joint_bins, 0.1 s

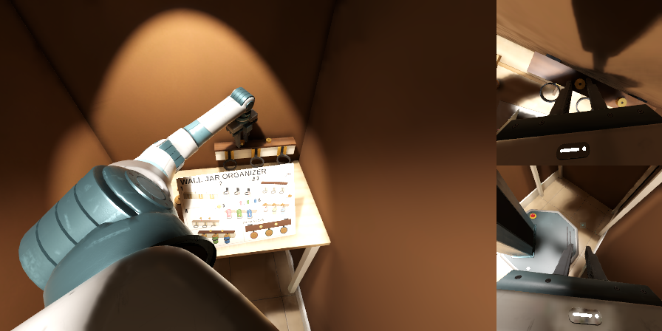R joints -25 41 -39 101 -131 28 -63, 188 -175 701, 18 56 -81, 98 -17 10, 30. L joints 26 51 -10 82 38 -93 87, 594 654 1012, 16 23 -96, 99 -3 16, 35. Torso joints 924. Base. Head 48 46. Camera 106 61 1651, 46 52 -72, 75 -66 0

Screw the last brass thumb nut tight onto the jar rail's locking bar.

128 128 128 128 128 128 128 60 128 128 128 128 128 128 128 44 128 128 128 128 128 128
